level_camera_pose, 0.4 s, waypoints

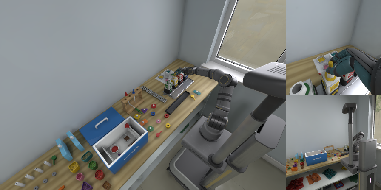R 259 882 1062, -65 75 9, 14 0 99, 9, tips 14 27 105, 20 48 105, 6 49 105. Base. Camera 1059, -5 74 67, 100 6 0
R565721515435575509514500599009t500500500i500500500m500500500 B500500500

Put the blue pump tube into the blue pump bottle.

R560710517434575509513500599024t500493500i500509500m500508500
